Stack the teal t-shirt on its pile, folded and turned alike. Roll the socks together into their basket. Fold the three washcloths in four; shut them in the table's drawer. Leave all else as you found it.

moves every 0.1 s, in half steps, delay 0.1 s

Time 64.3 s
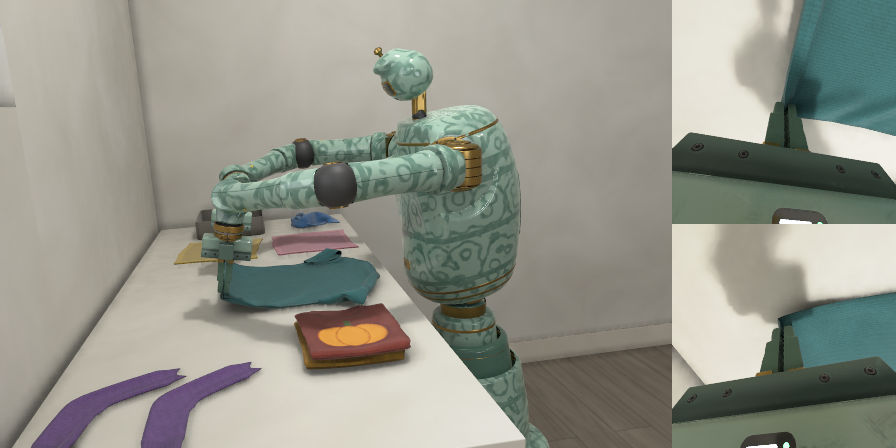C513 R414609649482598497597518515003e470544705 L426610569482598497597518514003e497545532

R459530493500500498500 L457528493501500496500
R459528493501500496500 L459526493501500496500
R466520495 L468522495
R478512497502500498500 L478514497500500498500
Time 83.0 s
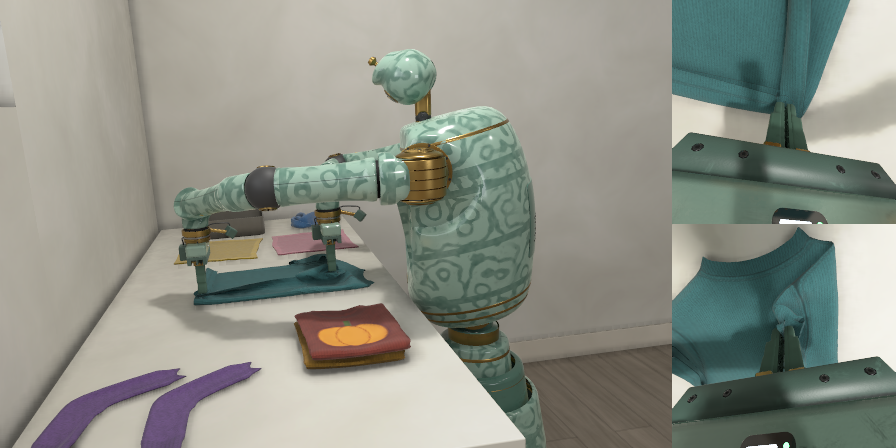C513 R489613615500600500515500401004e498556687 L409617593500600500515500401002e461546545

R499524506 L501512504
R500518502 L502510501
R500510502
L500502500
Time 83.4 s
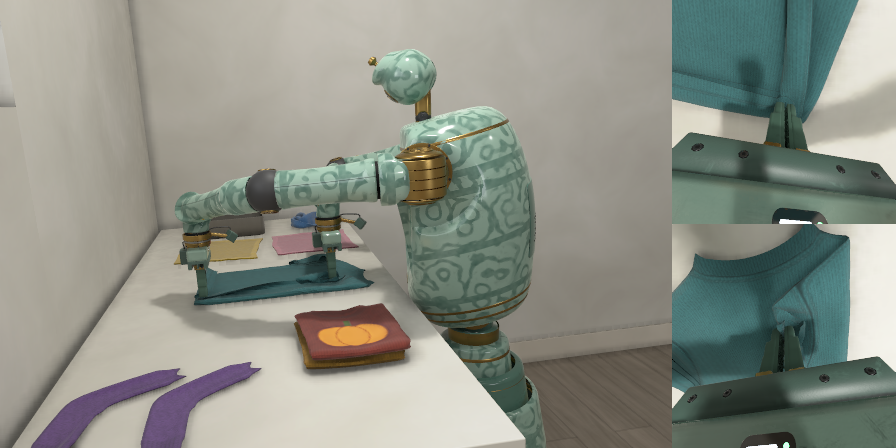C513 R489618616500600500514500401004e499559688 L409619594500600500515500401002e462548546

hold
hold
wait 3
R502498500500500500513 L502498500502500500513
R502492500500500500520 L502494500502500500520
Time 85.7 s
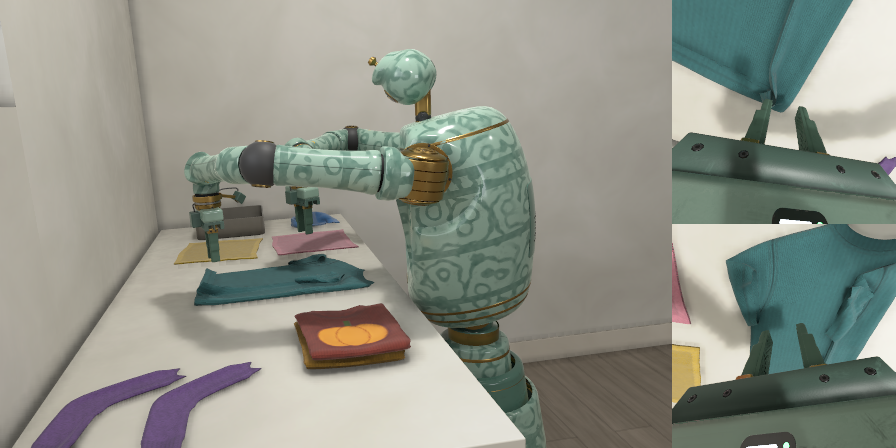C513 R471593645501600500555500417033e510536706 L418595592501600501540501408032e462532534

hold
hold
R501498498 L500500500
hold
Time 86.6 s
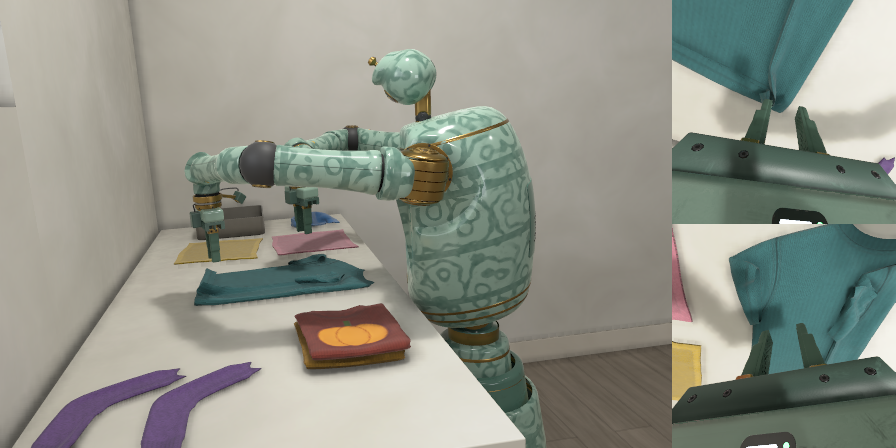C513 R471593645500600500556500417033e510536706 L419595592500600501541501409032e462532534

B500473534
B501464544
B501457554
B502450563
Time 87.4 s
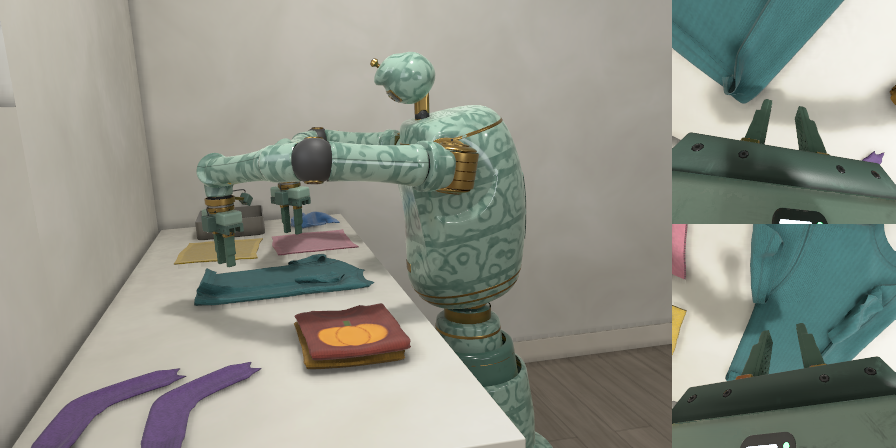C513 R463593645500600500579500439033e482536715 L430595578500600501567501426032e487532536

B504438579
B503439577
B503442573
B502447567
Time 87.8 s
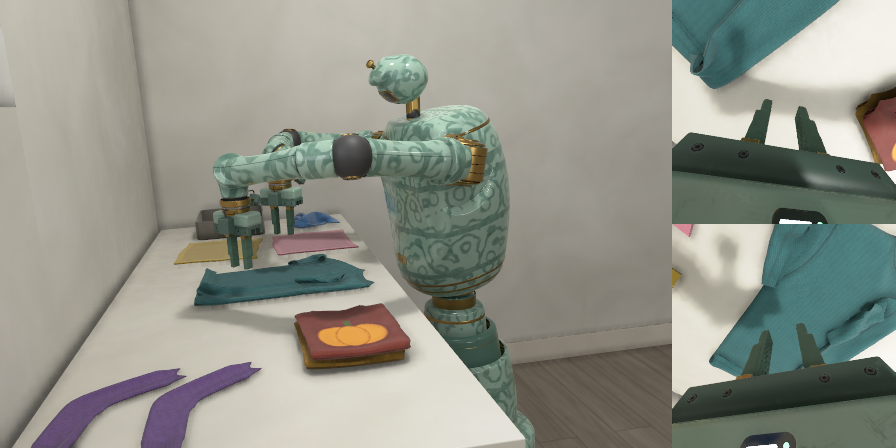C513 R457593644500600500591500459033e460536716 L440596571500600501582501443032e505532543

B502453559
B501460551
B501468541
B500477529
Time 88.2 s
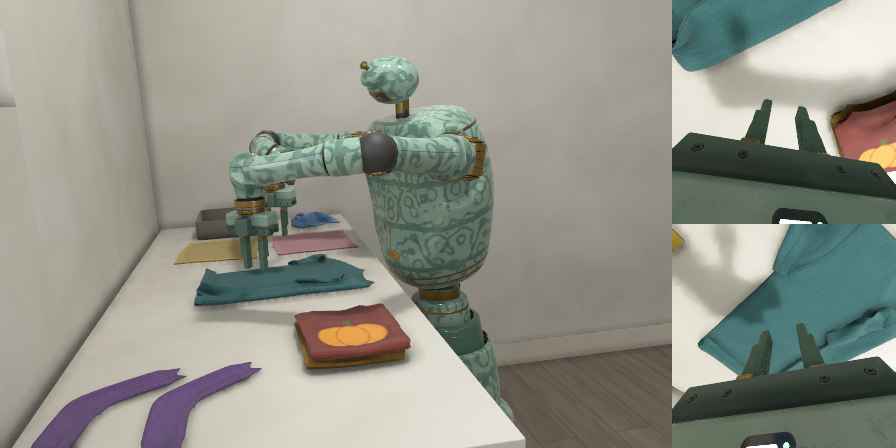C513 R452593642500600500597500475033e442536713 L449595567500600501591500458032e519532551

B500486517
hold
hold
R489498503500492500500 L511498504500492500500 B500500500
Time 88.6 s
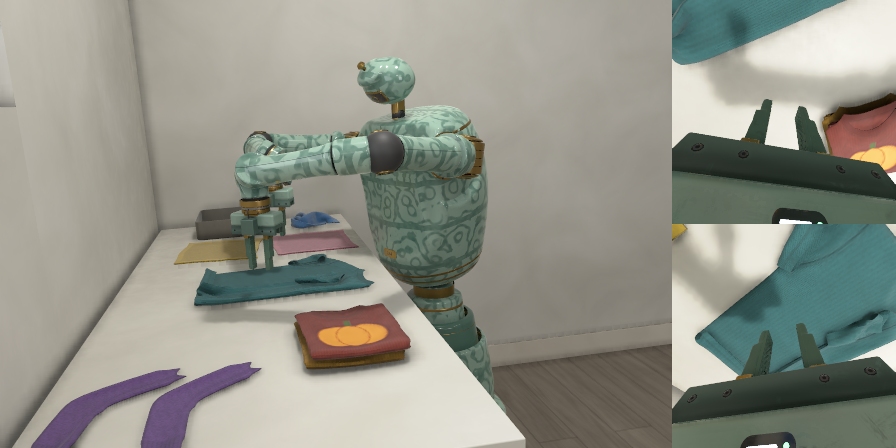C513 R451593641500600500598500479033e437536712 L451595566500600501593500462032e522532554

R474500508500482500500 L522494513500482500500
R461500514500474500500 L531492523500474500500
R453500516500468500500 L536492529500468500503
R449502516500466500500 L540494531500466500500
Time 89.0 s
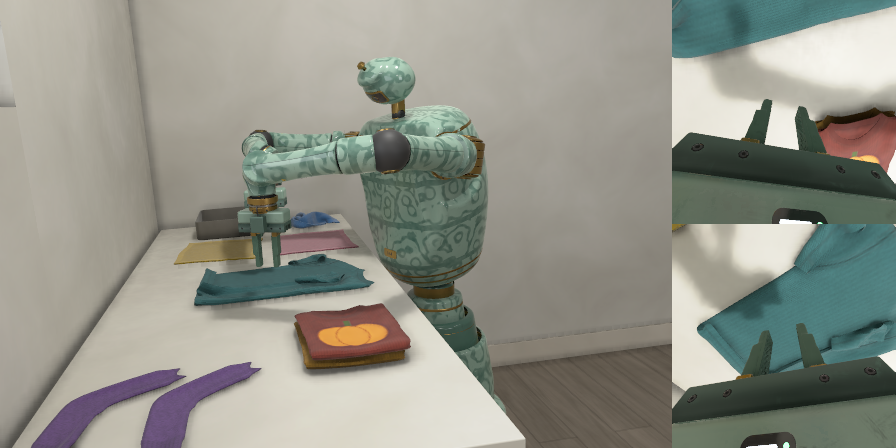C513 R445593643500600500600500493033e437535714 L455595569500600500597500476032e525532552

R451502515500464500500 L538494534500464500500
R453502516500464500500 L536494538500464500500
R454502515500466500500 L534494541501464498500
R455504513502466501500 L533496543501466498500
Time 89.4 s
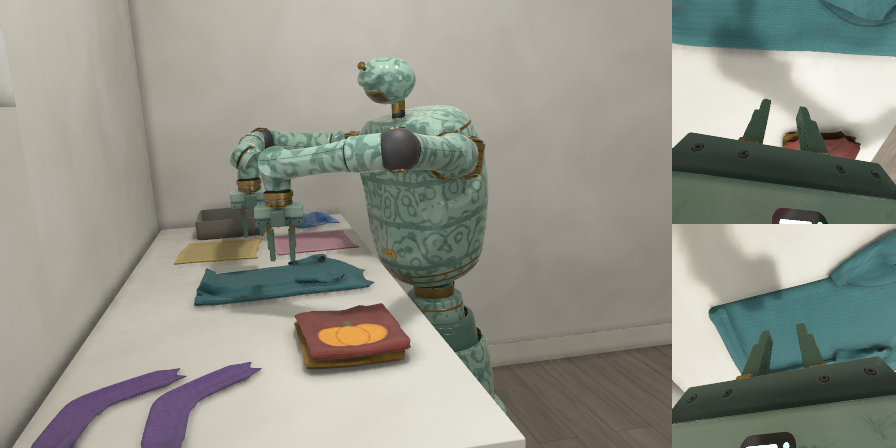C513 R434593646500600499598500520033e437534718 L463593577499600500600501502035e530531548

R458506512502464501500 L532498545500466500503
R461506511500464500500 L531498546500464500500
R463504511500464500500 L528498547500464500500
R464506509500466500500 L525498548501464498500
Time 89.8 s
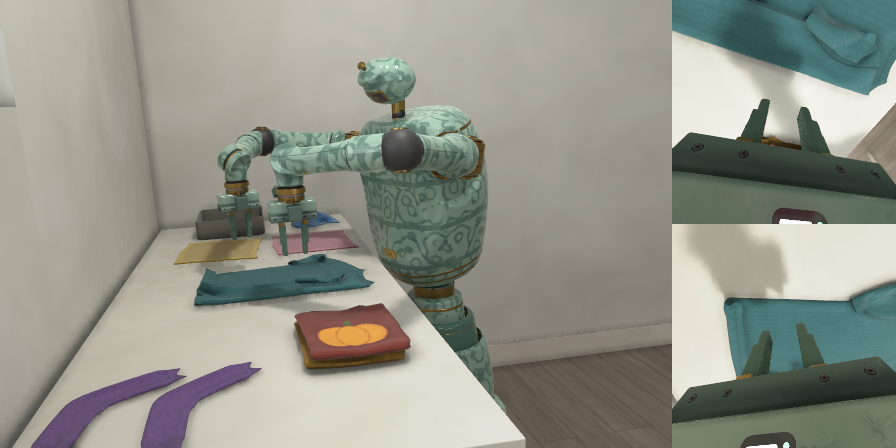C513 R426595648500600500590500544033e437533719 L470593586500600500596501528038e531531547

R468506507500466500500 L523498551501464498500
R471506506500464500500 L522498553500464500500
R474506505500464500500 L522498553500466500500
R477508503500464500500 L519498553502466501500
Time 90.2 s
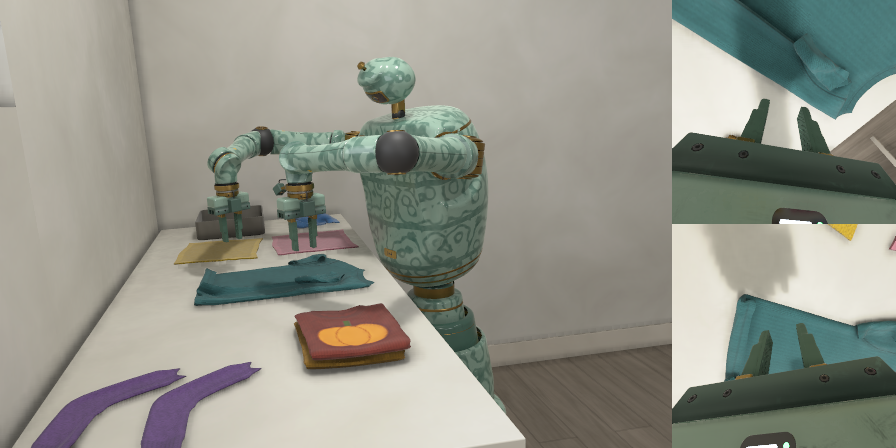C513 R419596650500600500575500566033e437533719 L475593597500600500585500552038e529532549

R481508500500466500500 L517500554502464501500
R484508500500468500500 L514500555500464500500
R487508499500468500500 L512502558500464500500
R487510499500470500500 L510504562500464500500
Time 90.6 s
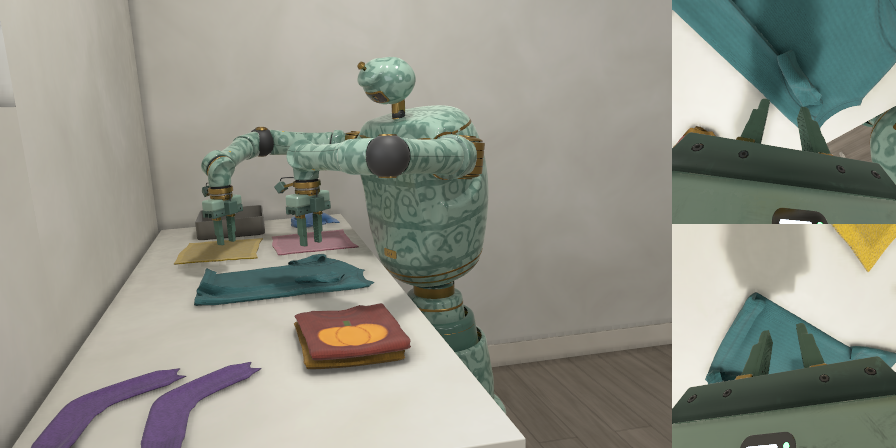C513 R415598650501600500556500583033e437534718 L478593608500600500569500572038e525534552

R488510497500472500500 L510508564500464500500
R488512497500472500500 L508510568500466500500
R488514497499472502500 L508514572502466501500
R489516498500472500500 L505516578502464501500
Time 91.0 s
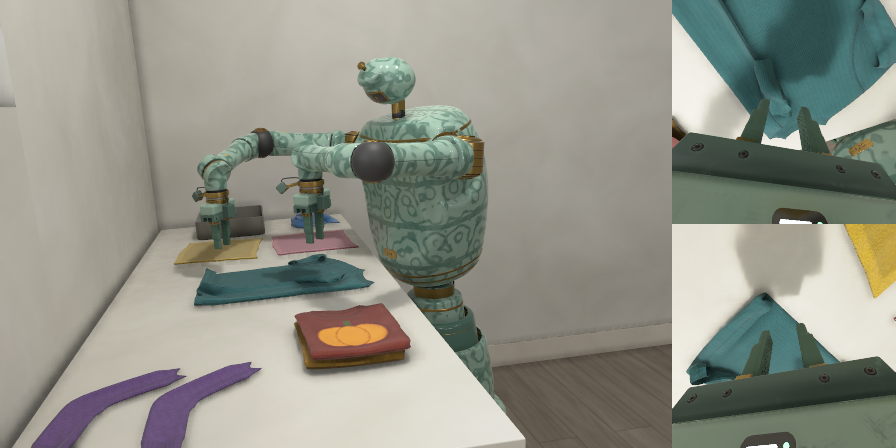C513 R412601649501600500537500593033e437534716 L480595622500600500548500588038e517537559

R491516499500470500500 L505520582500464500500
R490518497500470500500 L502520583500464500500
R492518498500472500500 L501522584502466501500
R493518496500472500500 L502524587502464501500e464538572
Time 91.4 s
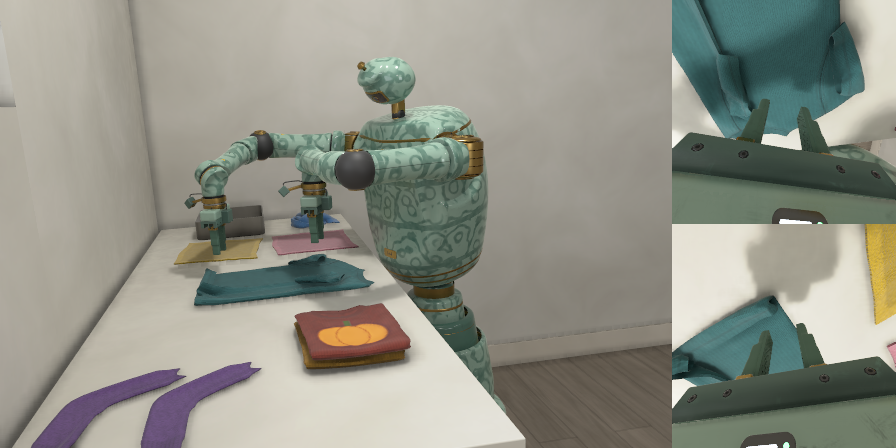C513 R409605648501600500516500599033e437536714 L480599640500600500523500597038e508542571

R496520495500470500500 L500526591500464500500e467540578
R497520493500470500500 L496526593500464500500
R499520495500472500500 L495526590501466503500
R500516496500478500500 L496522572501474503500
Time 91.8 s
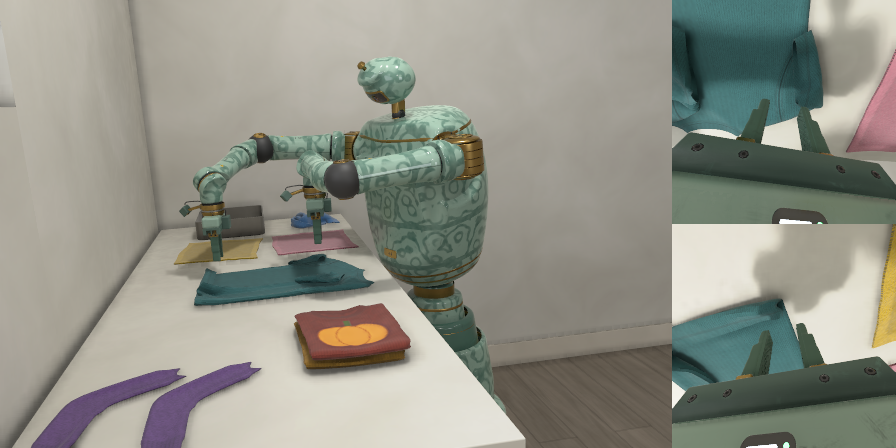C513 R408609647501600500494500600033e437538712 L480605659501600500497500600038e501550587

R501510498500486500500 L498514550502482501500
R501504498 L499506525
R501502498499498502500 L499502509
hold
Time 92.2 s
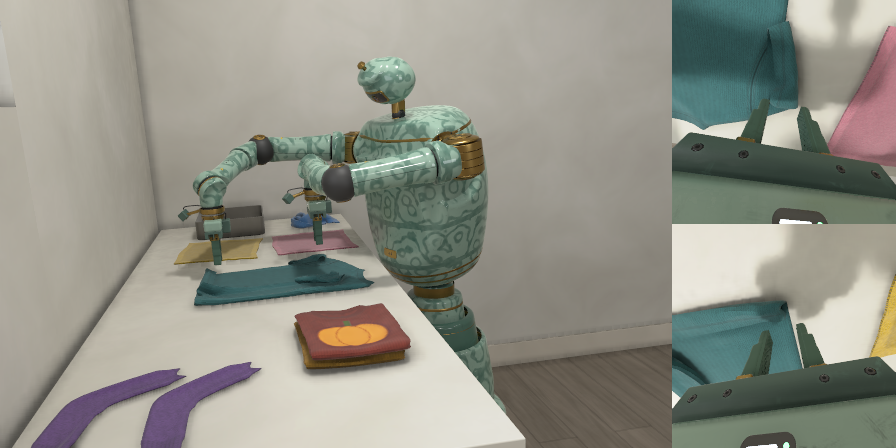C513 R408611647501600500486500599033e437539711 L479608668500600500486500599038e499553598

R502498501
hold
R503502499 L503504499
R502506497 L503512499
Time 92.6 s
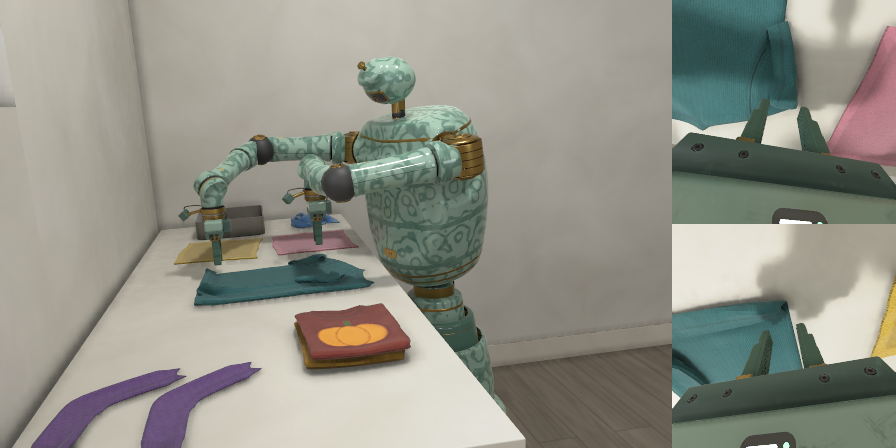C513 R408612647500600500485500599033e437539711 L479608668500600500486500599038e499554598

R503512495 L504520498500498500500
R505514496 L504526498
R506516494 L505528499
R506516494 L505526499499500502500
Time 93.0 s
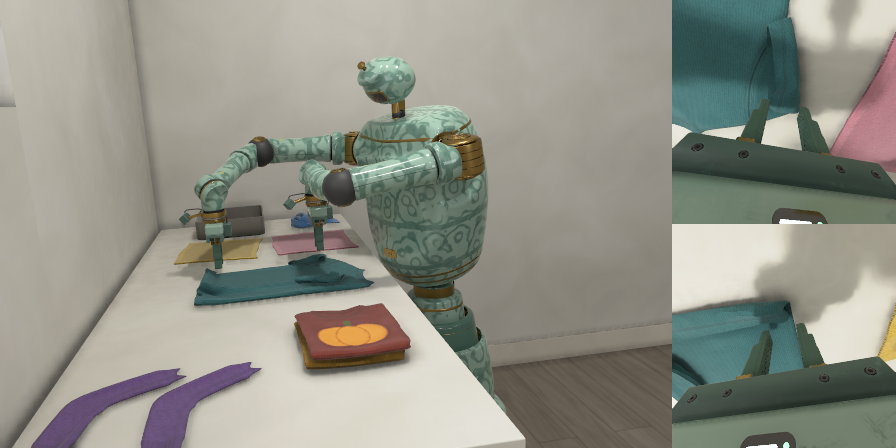C513 R409614646500600500485500599033e437541710 L480613668500600500485500599038e500556598

R506516494 L505526499
R505514496 L505526499
R502510497 L504520498
R502508497 L504514498
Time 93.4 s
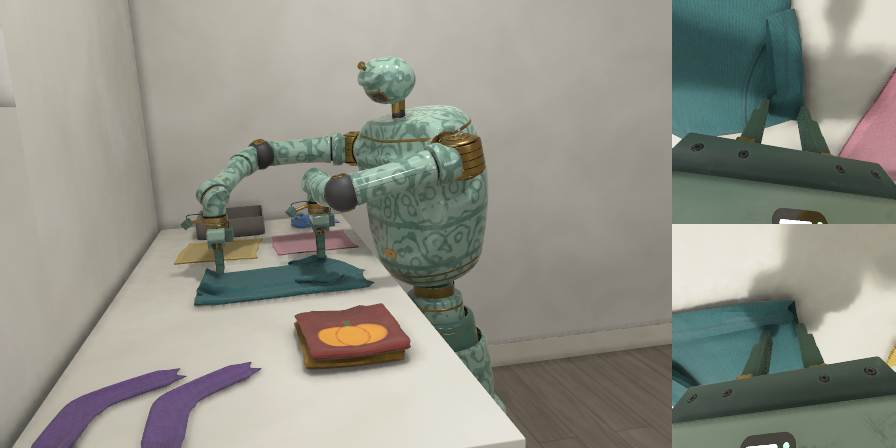C513 R409618645500600500485500599033e437543709 L481618668500600500485500599038e500560598

hold
L502502501
R502498501
hold
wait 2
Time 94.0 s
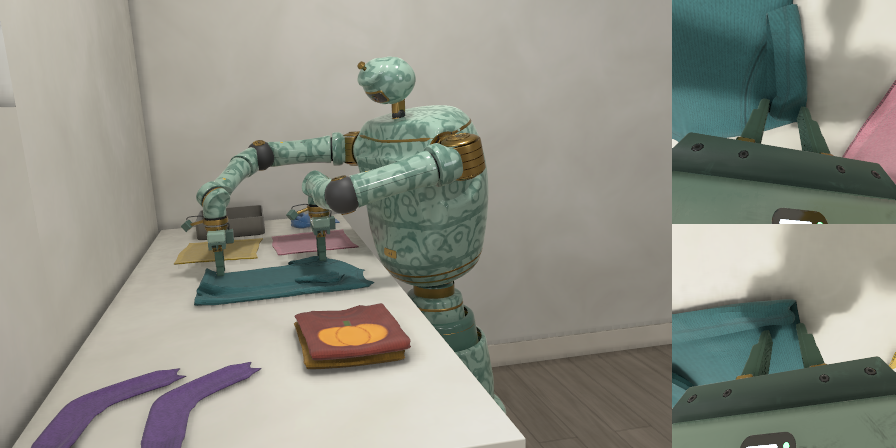C513 R410619644500600500485500599033e437544708 L481620667500600500485500599038e501561597

R500502500 L500500500
R500504500 L500502500
R502506501 L500504500
R502504501 L502506501
R502504501 L502506501
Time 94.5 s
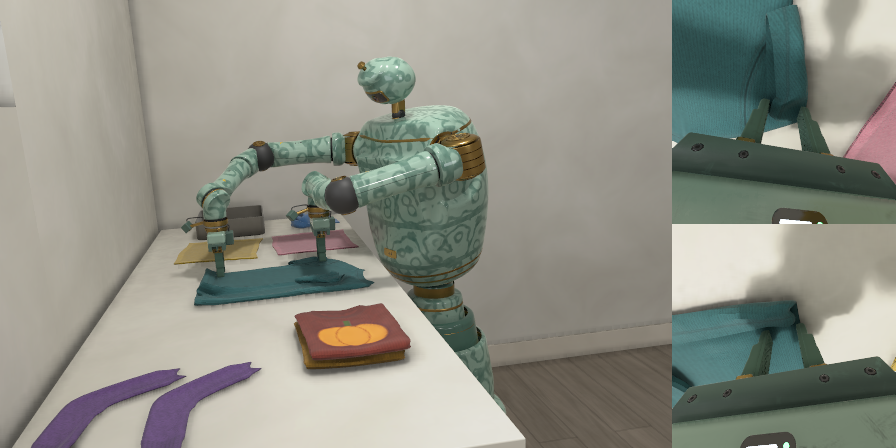C513 R410620644500600500485500599033e437544708 L481620667500600500485500599038e501561598

R500506500500500500497 L502504501
R500506500500500500509 L500504500
R502506501
R502506501
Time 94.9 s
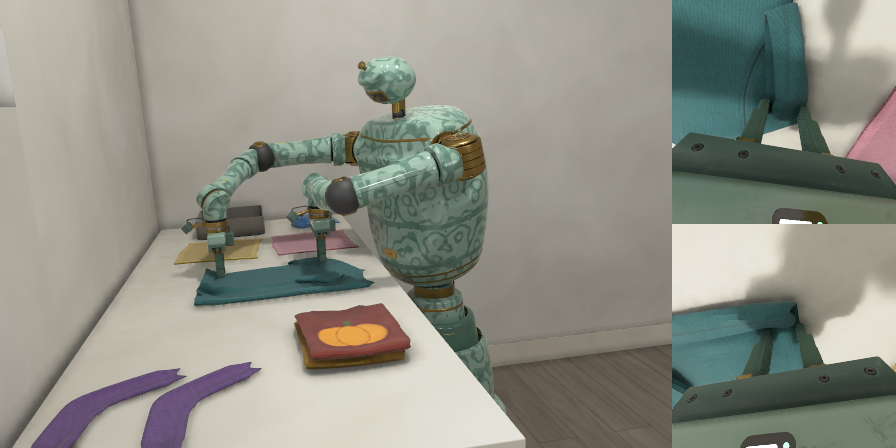C513 R410620644500600499486501599032e437545708 L481621668499600500485500599038e501562598

R502506501503500499497 L501504498498500499497
R501506498
R501506498502500501496 L502502497500500500494
R501506498 L501504494
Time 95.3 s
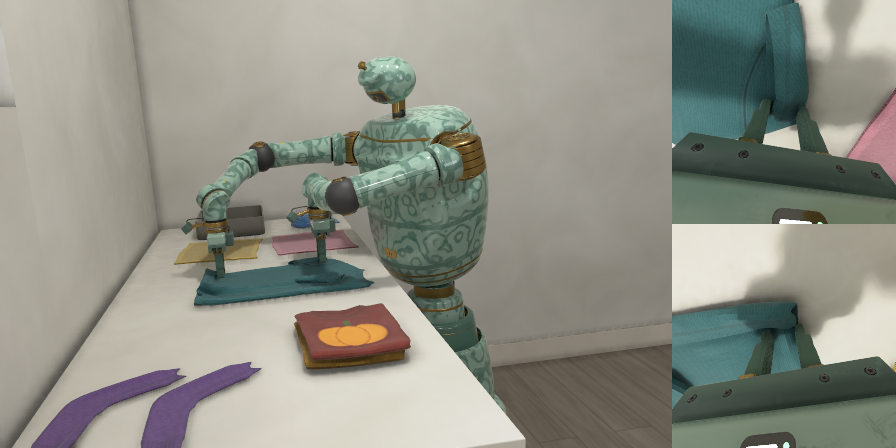C513 R410620644500600500486500599025e437545707 L481621667500600500485500599031e501562598

R501506498500500500497 L501504494500500500495
R502506497 L501504494
R502506497501498498497 L501504494498500499496
R502506497 L502504492
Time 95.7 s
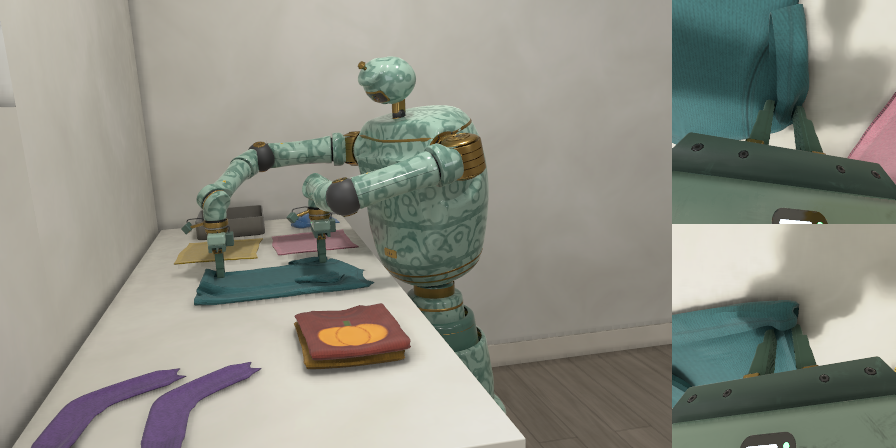C513 R410620643500600500486500599019e437545707 L481622667500600500485500599022e501562596

R502506497502500501497 L501504491498500499495
R502506497 L501504491
R502504497500500500497 L502504492499500502495
R502506497 L502504492
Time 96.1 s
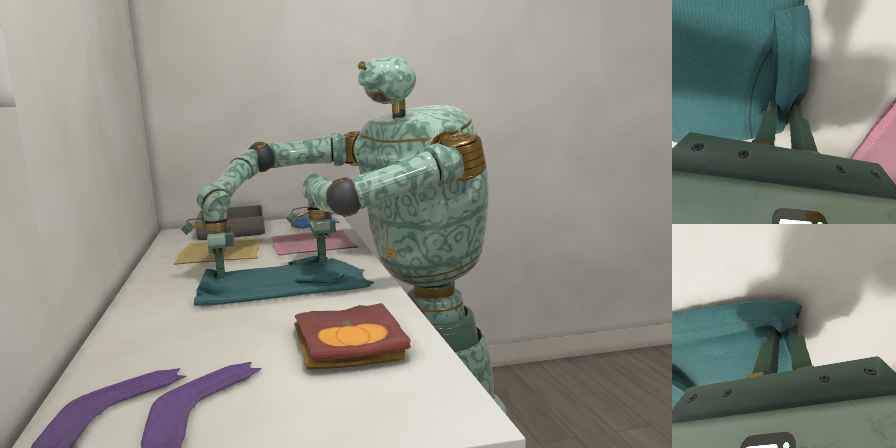C513 R410620642500600500485500599013e437545706 L482622665500600500485500599013e501562595

R502506497501500498494 L502504492498500499494
R501506494500500500494 L501504491498500499494
R502506492 L502506489
hold
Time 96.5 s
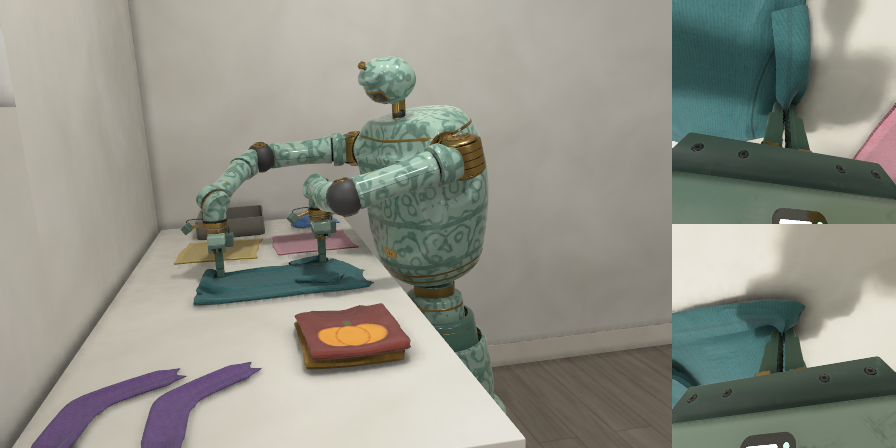C513 R410620642500600500485500599005e437545705 L482622664499600500485500599005e501562594

R502506497 L501504494
hold
hold
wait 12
R501500498 L501498498
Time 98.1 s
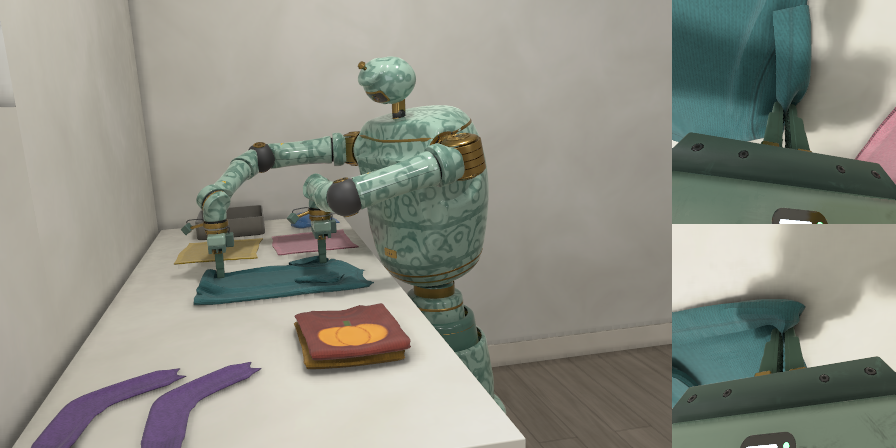C513 R410620641500600500485500599005e437545705 L482622663499600500485500599005e502562593

R501496498 L500488496
R500488496 L501478494
R501482494501500498500 L502470492
R502480492 L503468490
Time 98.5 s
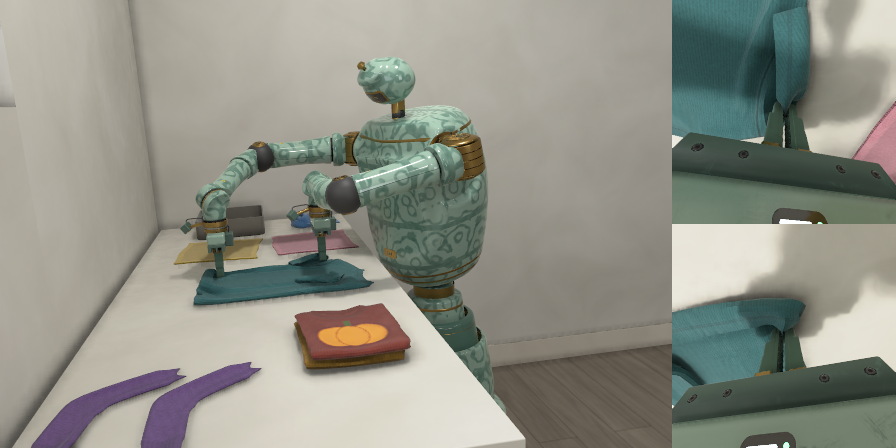C513 R410619640500600500485500599005e437544704 L482618662499600500485500599005e501560593

R502482492 L503468488
R501482491 L503470483499500497500
R502484489 L504472481
R503484488 L504476477
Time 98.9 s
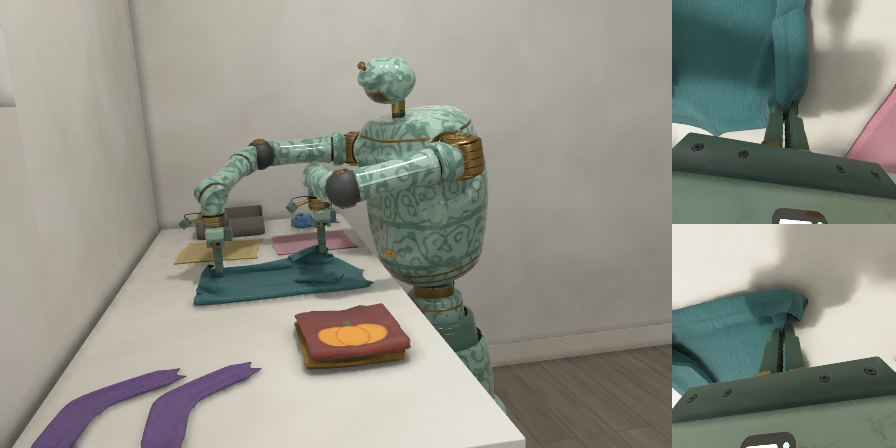C513 R410615638501600500485500599005e437542703 L482612659500600500485500599005e501556590

R502486485 L505478475
R502488485 L506480474
R503490483 L506482474
R503490483 L506486471
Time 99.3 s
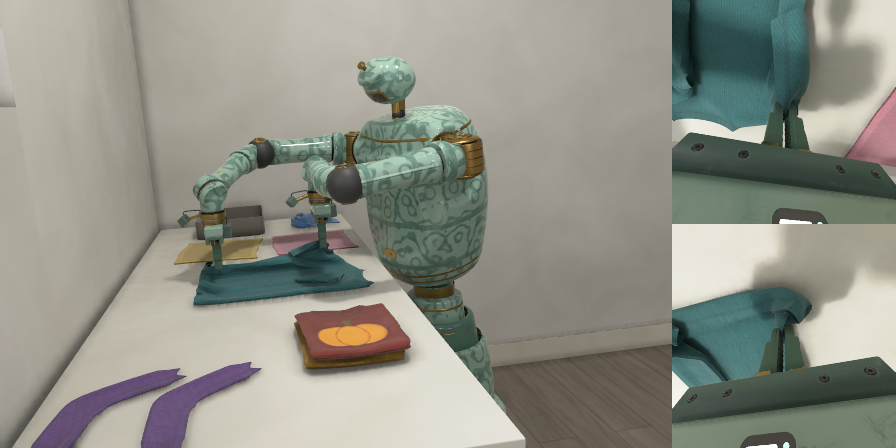C513 R411613635501600500485500599005e438541700 L483607654500600500485500599005e502552585

R503492483 L506488471
R503492483 L507488469
R504494481 L505490468
R504496486 L505494475
